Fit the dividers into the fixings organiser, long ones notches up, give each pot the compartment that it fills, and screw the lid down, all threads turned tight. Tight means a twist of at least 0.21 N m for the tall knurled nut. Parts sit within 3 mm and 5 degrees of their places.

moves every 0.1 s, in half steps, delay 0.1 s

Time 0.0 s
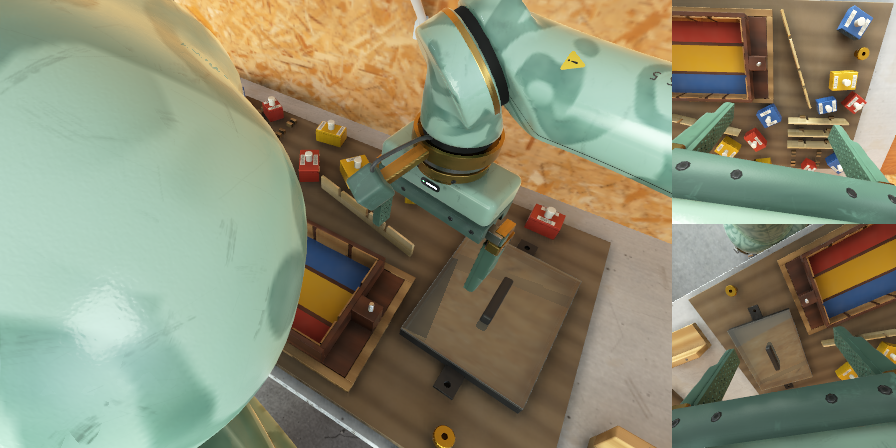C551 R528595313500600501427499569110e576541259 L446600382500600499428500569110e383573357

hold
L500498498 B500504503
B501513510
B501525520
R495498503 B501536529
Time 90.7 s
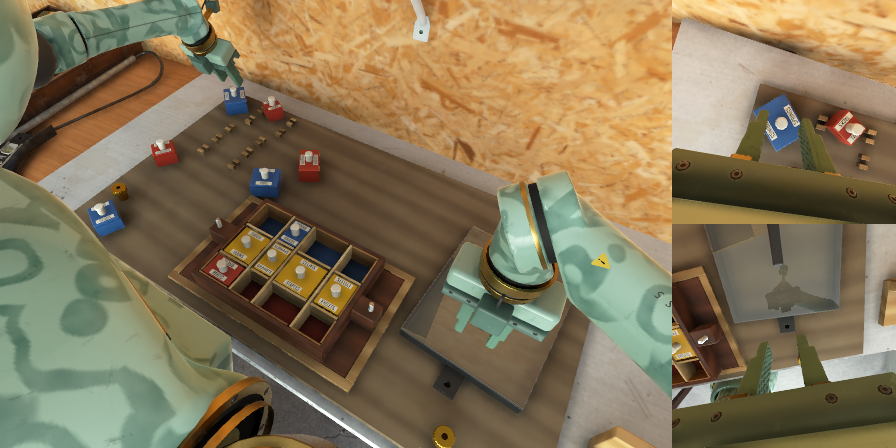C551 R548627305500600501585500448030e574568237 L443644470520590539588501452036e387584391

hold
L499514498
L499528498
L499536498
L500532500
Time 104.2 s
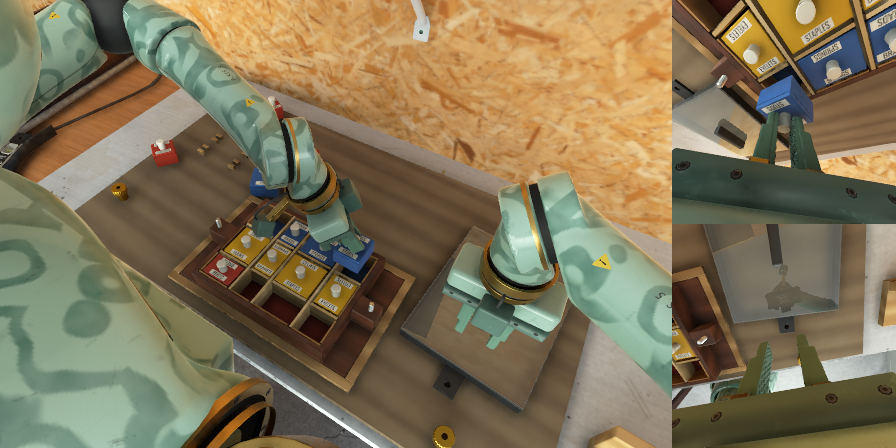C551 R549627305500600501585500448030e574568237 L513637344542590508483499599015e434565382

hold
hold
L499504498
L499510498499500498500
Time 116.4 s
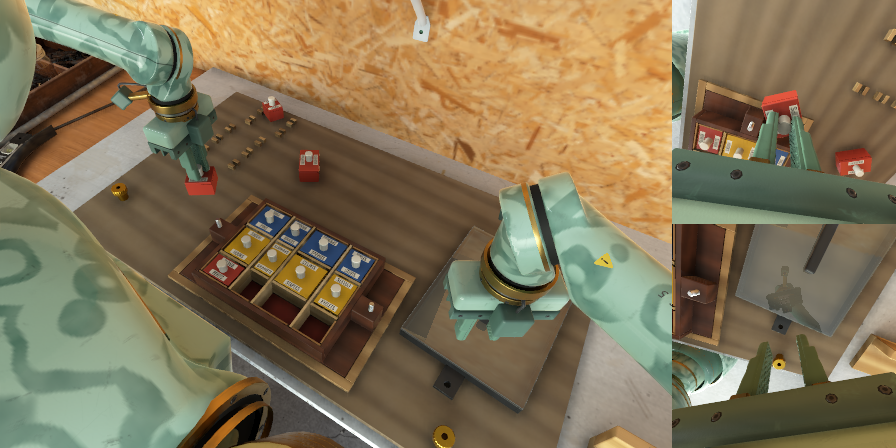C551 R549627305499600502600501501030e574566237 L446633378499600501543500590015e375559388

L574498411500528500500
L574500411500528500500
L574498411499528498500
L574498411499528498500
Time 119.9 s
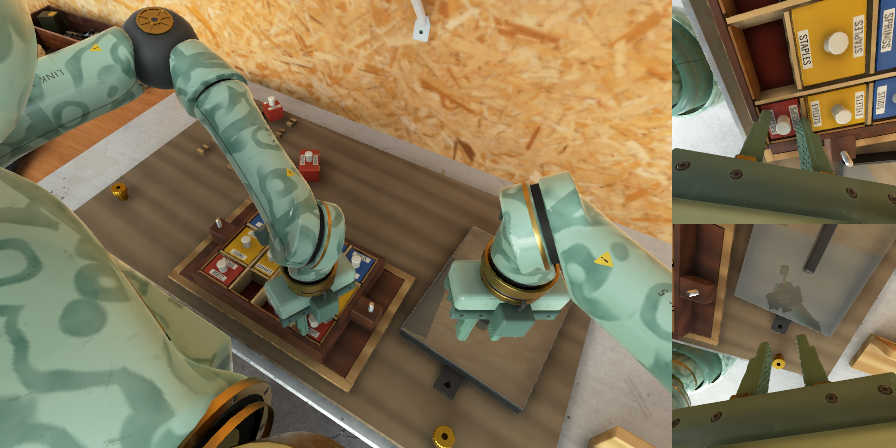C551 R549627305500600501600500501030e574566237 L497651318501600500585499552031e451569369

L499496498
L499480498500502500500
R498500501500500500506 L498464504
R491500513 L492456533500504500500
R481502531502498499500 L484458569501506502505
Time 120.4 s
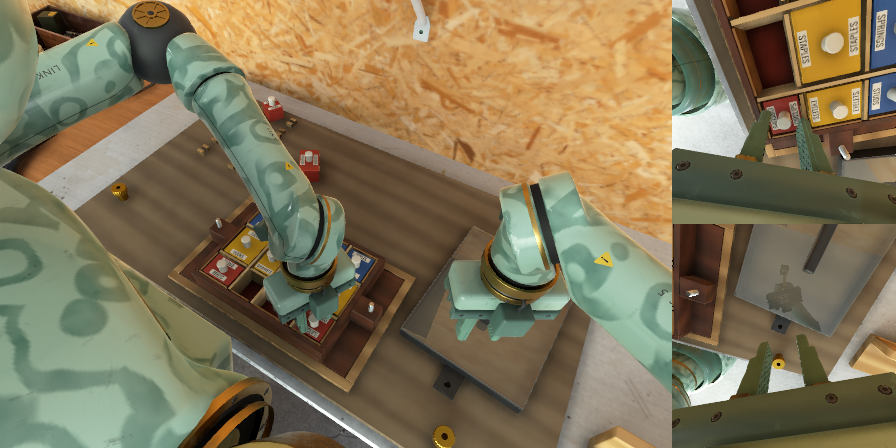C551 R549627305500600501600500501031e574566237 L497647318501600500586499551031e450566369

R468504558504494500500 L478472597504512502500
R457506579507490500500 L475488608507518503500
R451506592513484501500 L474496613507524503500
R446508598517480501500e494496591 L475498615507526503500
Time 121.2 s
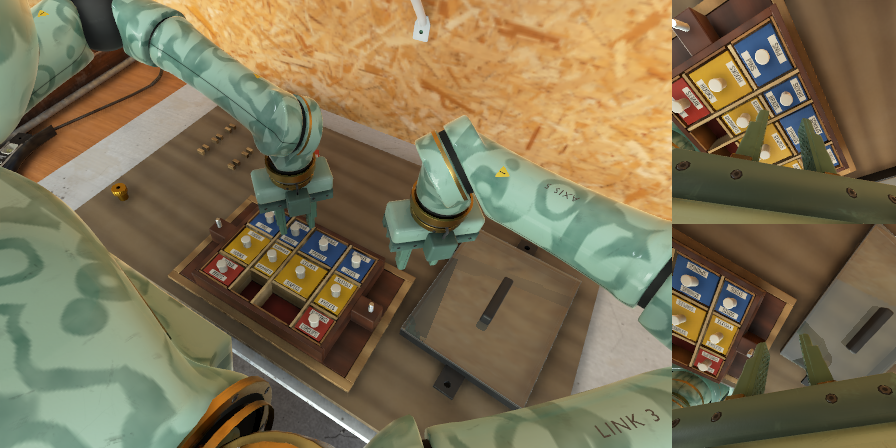C551 R532630336496599515598501520036e573565269 L488641360498600508597500526036e425566386

R445508601520476506500 L475500615510528501500
R443508602519476507500 L475498615510528501500
R443508602519476507500 L475498615510528501500
R445510601519474507500 L474500613510528501500
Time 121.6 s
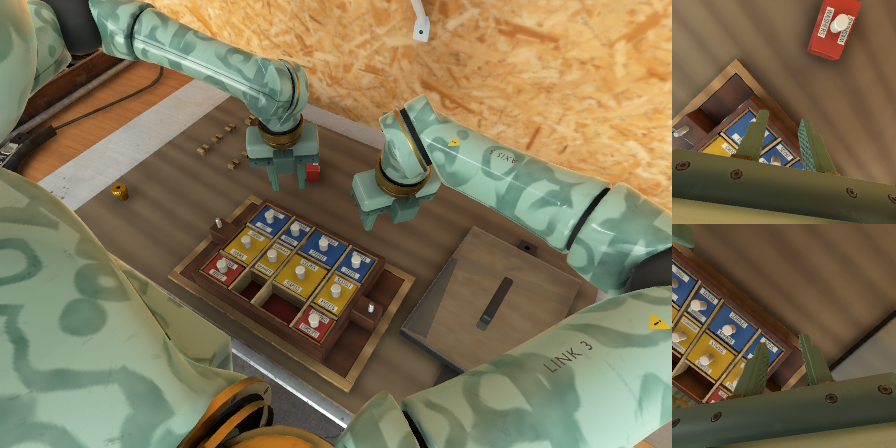C551 R520632357489596526593500537036e567569285 L483641384499599514600500506036e413569390

R445510601520474509500 L475500615509528499500
R445510601518476510500 L477498614509528499500
R444512599518476510500 L476498612511528498500
R444512599518476510500 L474498613511528498500
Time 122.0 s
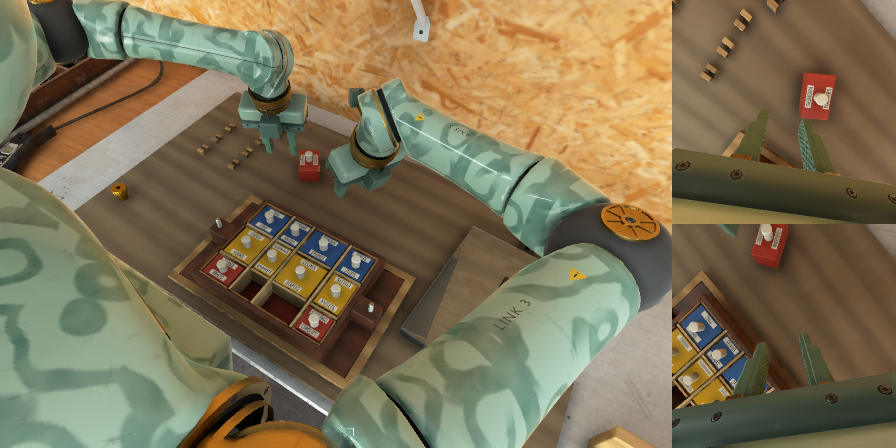C551 R509634378478592534585501553036e559576298 L478641408502598520599501486036e405574392

R446512598516476511500 L477498614510528496500
R446514598516478511500 L478498615510528496500
R448518594514482510500 L477498614510526496500
R453518584509486506500 L478498611508524495500
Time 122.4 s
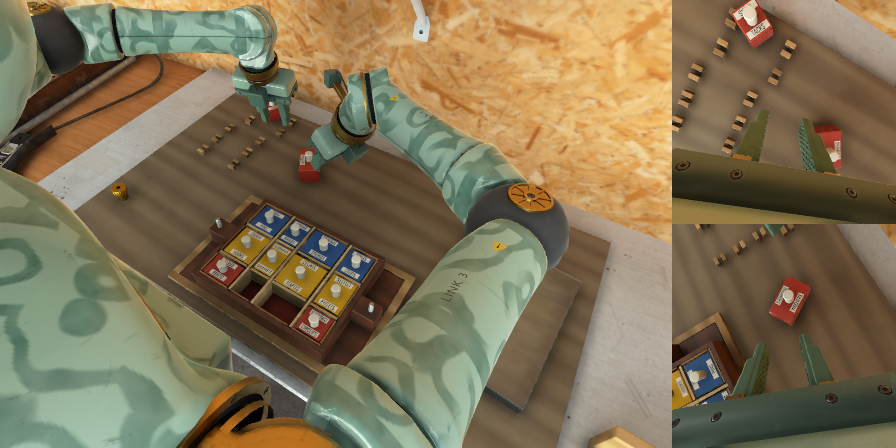C551 R497637398465585539575501566036e545583311 L472642432508597524594501466036e401579392

R466518562507492503500 L481500609508520495500
R478516540 L483504601507516496500
R493510519 L489510576
L494514546
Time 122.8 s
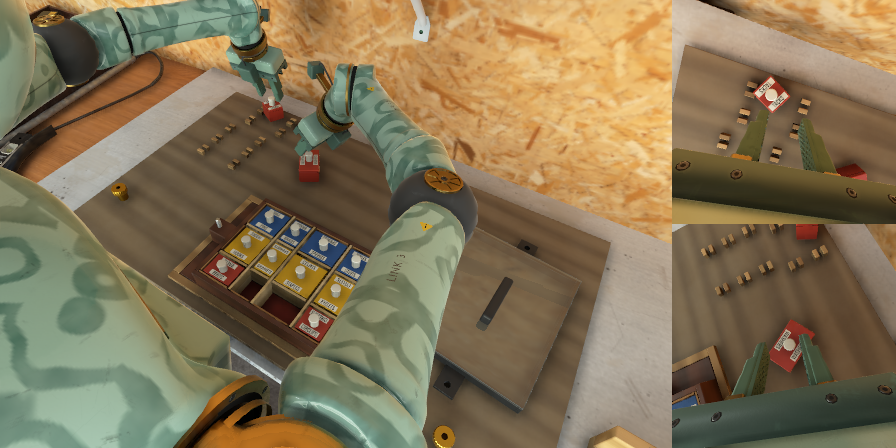C551 R489641412460583539570500571036e529588320 L467642454513596526588501453036e406582391

L499510522
R500498500
hold
hold
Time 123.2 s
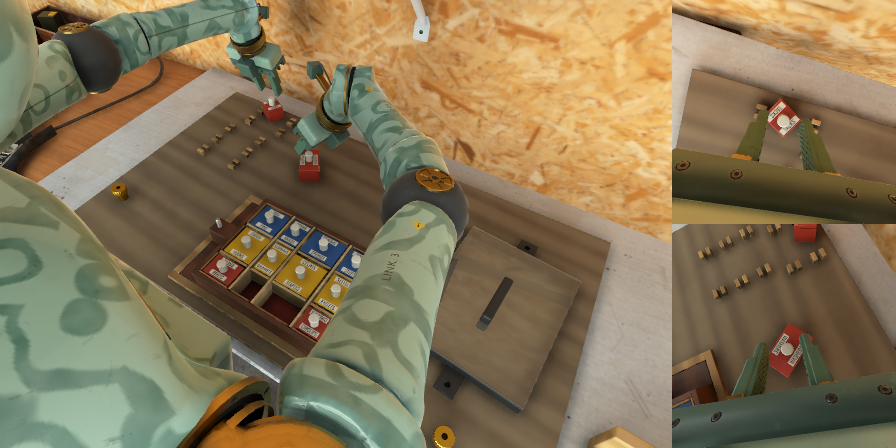C551 R489642413460583540570500571036e528588321 L466645461514595527588501452036e413584390

R500514500
R500528500
R499536498
R499532498501500502500
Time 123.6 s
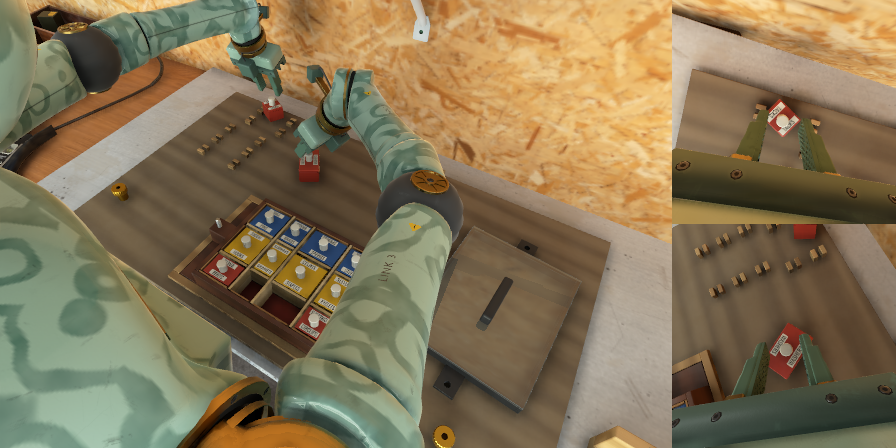C551 R489645413460583540570500571036e526590321 L467644461514595527588501452036e413584390

R500520500
R500510500500500500473
hold
hold
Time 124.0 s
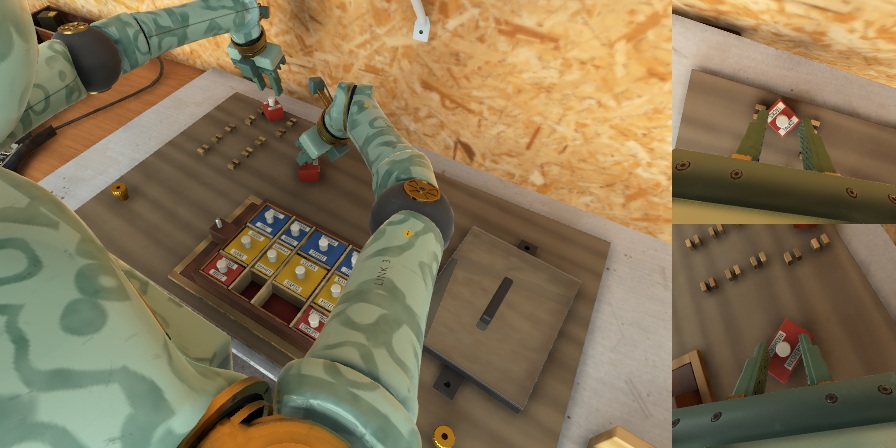C551 R489650413460582540570500571022e525593321 L467644461514595527588501452036e413584390

hold
R499496498
R499482498500500500494
R501462497
R500436488
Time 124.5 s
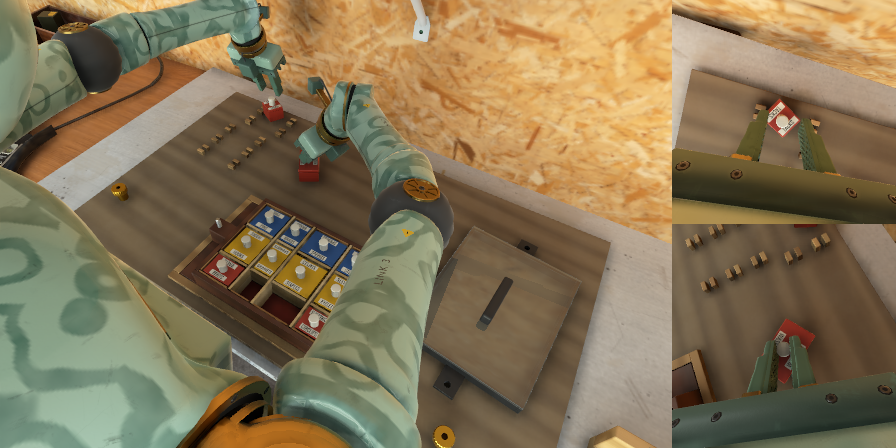C551 R489649413460582540570500571015e525592321 L467645461514595527588501452036e413584390

R498420475
R495426444500492500500
R492444413500482500500
R490466393500470500500
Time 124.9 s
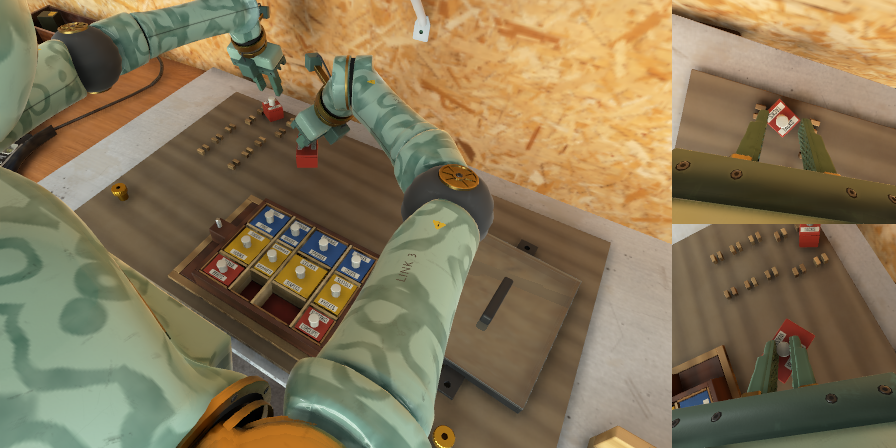C551 R489635407459582540569499572015e535584318 L467644461514595527588501452036e413584390

R489482384498460501500
R488494383498454501500
R488498383498452501500
R488500380498452501500
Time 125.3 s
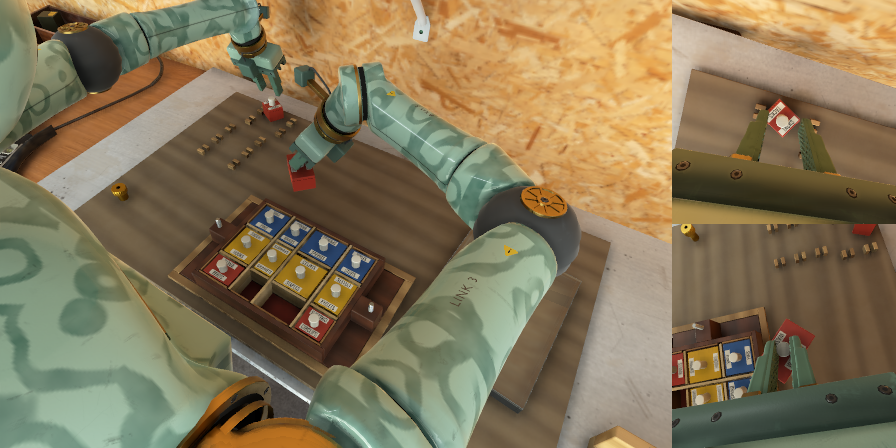C551 R487630385451582529549498587015e550582307 L467644461514595527588501452036e413584390

R488500380498454501500
R488500380498454501500
R488500380498452501500
R488500380498452501500
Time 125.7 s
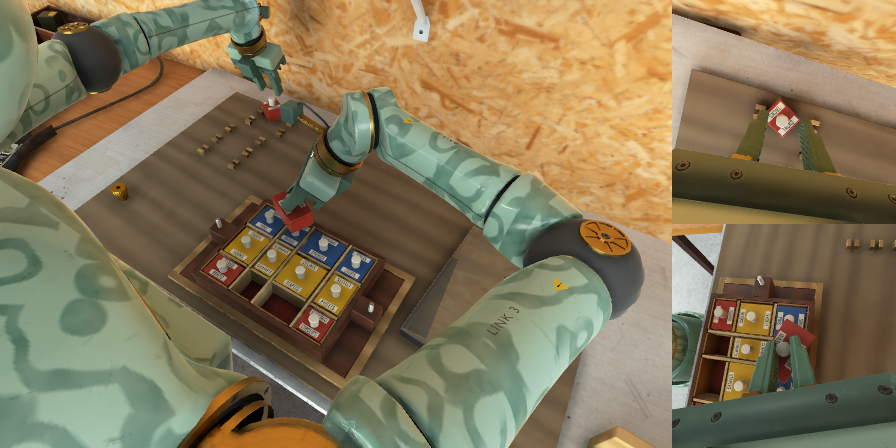C551 R484630361445583512519498598015e559582297 L467644461514595527588501452036e413584390

R488502383498454501500
R488508387499460498500
R490516398499466498500
R493524429498478501500
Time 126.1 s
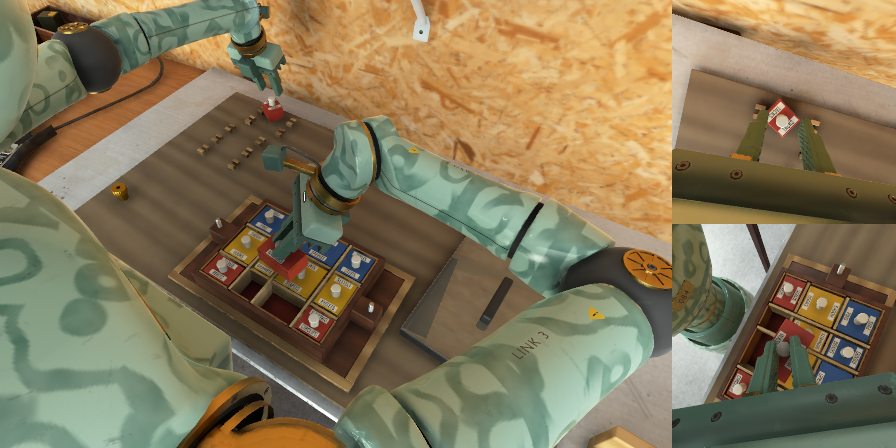C551 R482631337444583495488498599015e564581290 L467644461514595527588501452036e413584390

R496528460
R498520482
hold
hold
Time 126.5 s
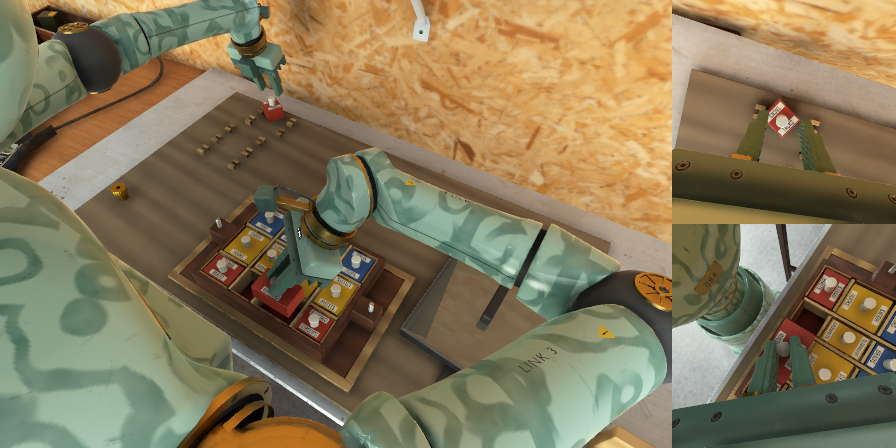C551 R481636327445583489479499598015e566584286 L467644461514595527588501452036e413584390

hold
R500504500
R499510498
R497518499
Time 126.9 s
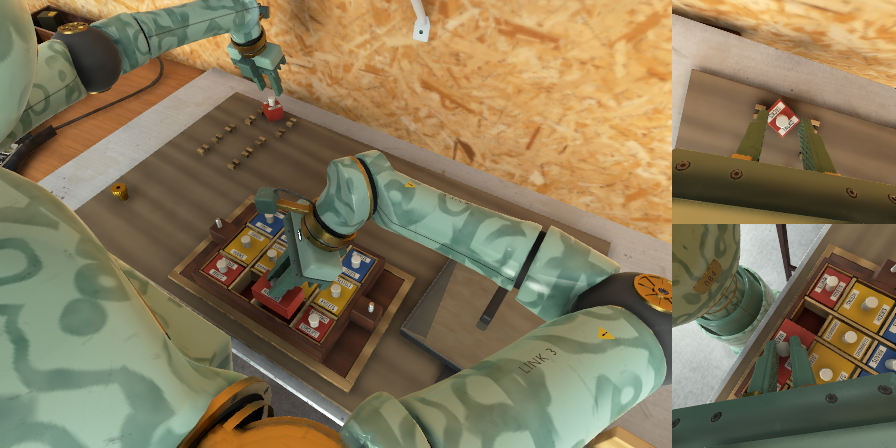C551 R481637327445583489479499598015e566584286 L467644461514595527588501452036e413584390

R497526499
R499534498
R501538497
R502534499
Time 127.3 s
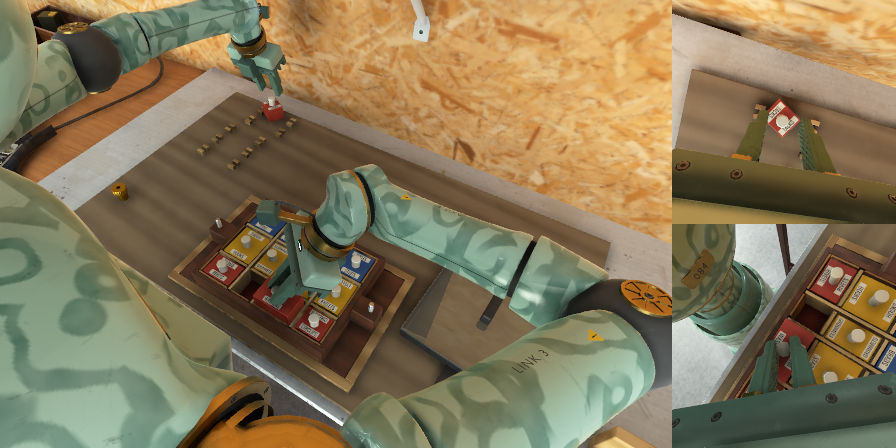C551 R481643327445583489479499598015e565587286 L467644461514595527588501452036e413584390

R499526498
R499514498
R499506498
R500502500
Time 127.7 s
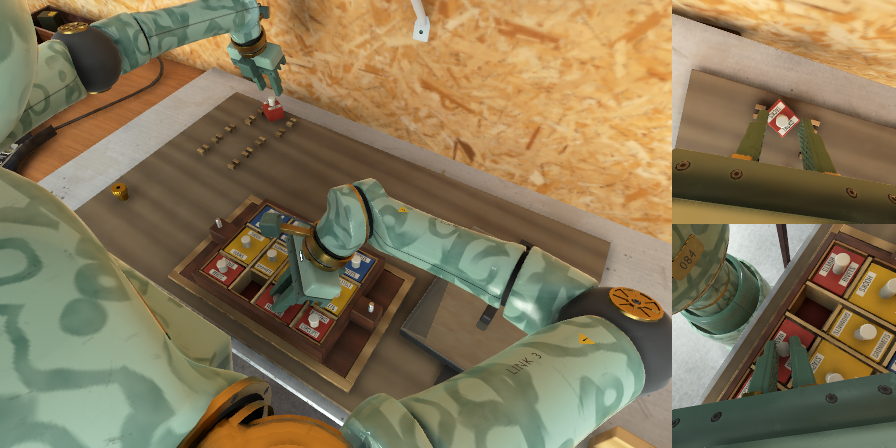C551 R481648327445583489479499598015e565590286 L467644461514595527588501452036e413584390

hold
hold
R500502500501498502515 L501514497
R500498500 L501528497
R500482500500500500500 L501536497
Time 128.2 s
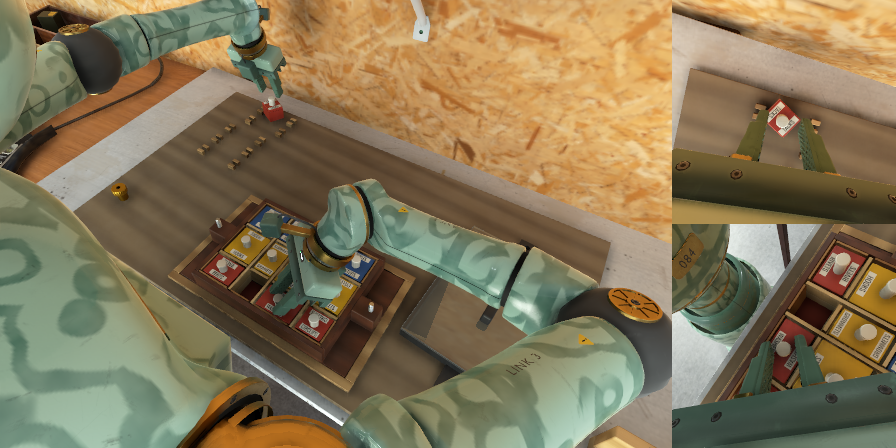C551 R481648327444582488478499598030e565590286 L467646460514595527588501452036e413584390

R504462500501502497500 L499532498
R538456500503496493500 L499520498
R575462500504490488508 L500508500502500499473
R605476502506480480500 L500502500
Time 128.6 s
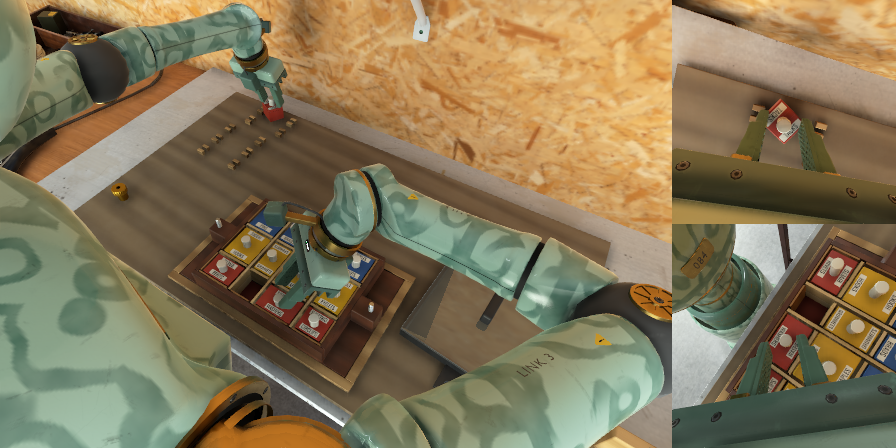C551 R486641327447584489476498597038e566586285 L467652460514595527588501452035e415588389

R618490504508472471500
R625498504512468466500e512438478
R628500505514468465500 L499500498
R628500505516466466500
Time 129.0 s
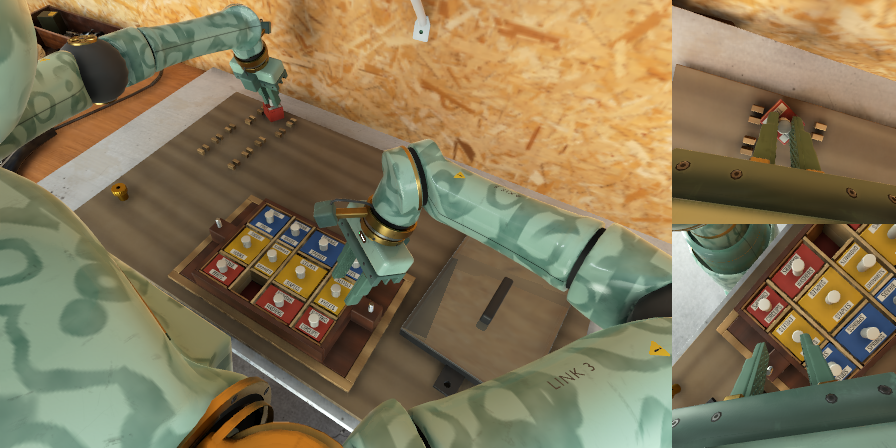C551 R511639328467594487458497591038e570575279 L467652460515595528588501452015e414588389

R628500505516466466500 L499498498
R627500503519466467500 L499484498
R626500506523468469500 L501464497e490476506
R625500504524468471500 L500434488e472460513
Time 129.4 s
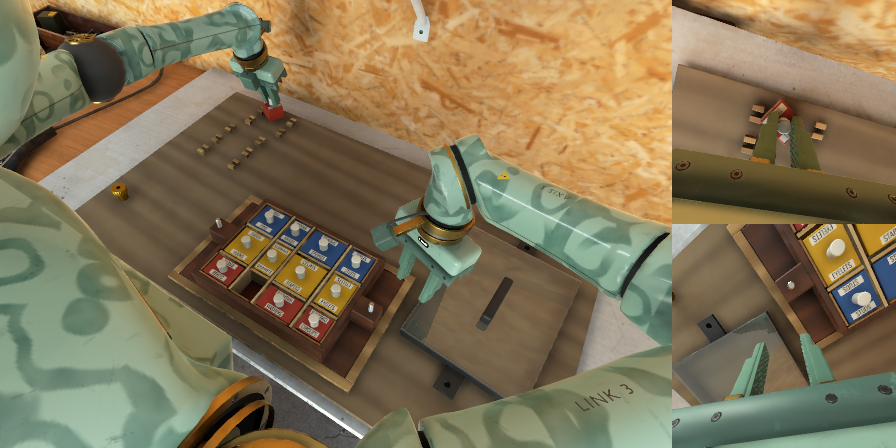C551 R536640329491600496438498578038e573567270 L467651460514595528588501452015e413588389

R625502504525468472500 L500416474
R618508504521472477500 L501424445500494500500
R608516503517478482500 L502444416498484501500
R577526501511486488500 L500468398498468501500
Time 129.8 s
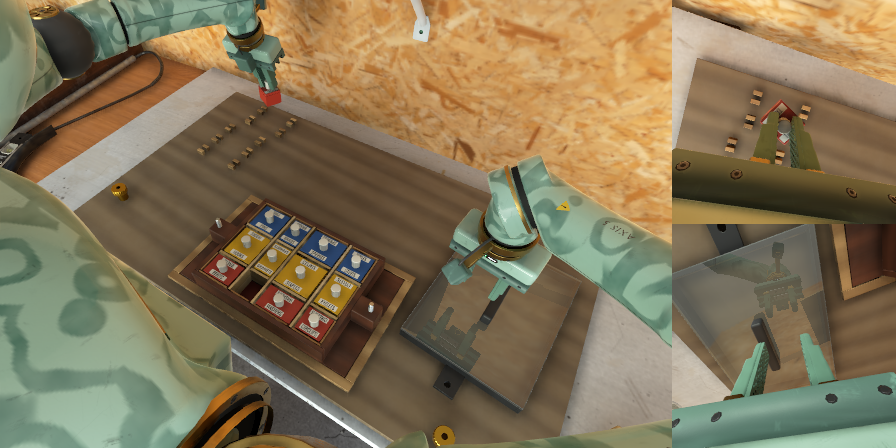C551 R561641330507599512423498564038e575566258 L467636453514595529589501455015e404579392

R540530501 L501482393498456501500
R514522500 L500492391498448501500e487468501
L501496393498442501500e504462500
L501498393498440501500
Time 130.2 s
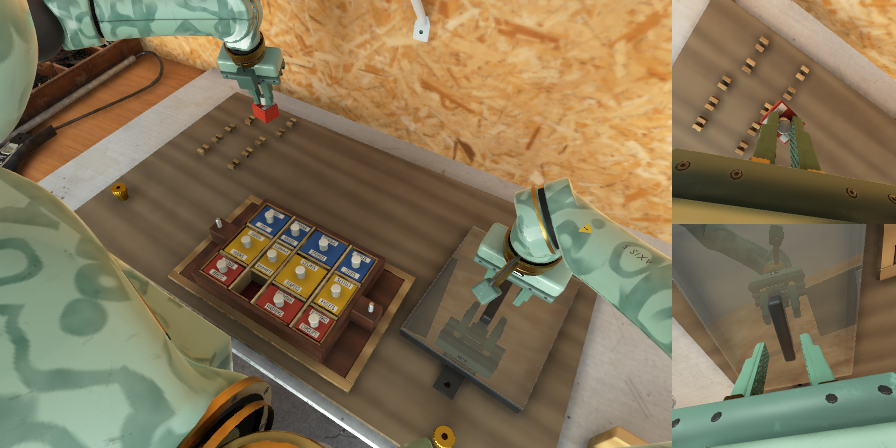C551 R569646331510598516420498560038e575569254 L467633431504595532599501485015e395574392

L502498390498440501500
L502500390498440501500
L504500389498438501500
L504498389500438500500
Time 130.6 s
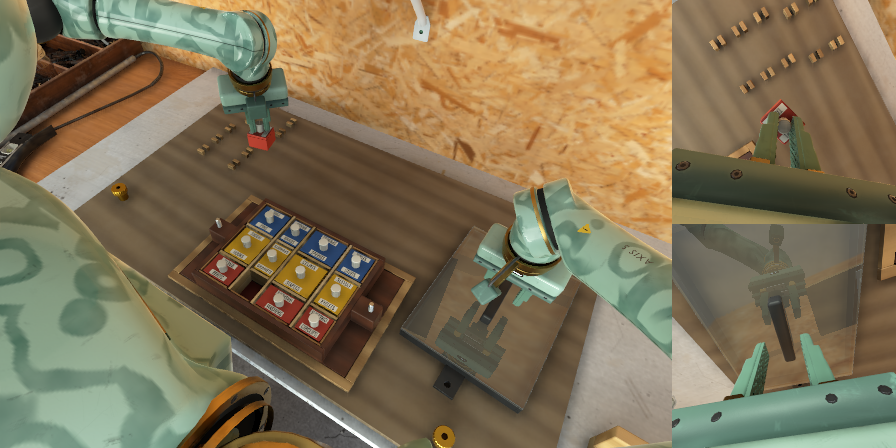C551 R569646331510598516420499560038e575569254 L468633409491595531596500527015e400566392

L504498389500438500500
L504498389498438501500
L502498387498438501500
L502498387500438500500
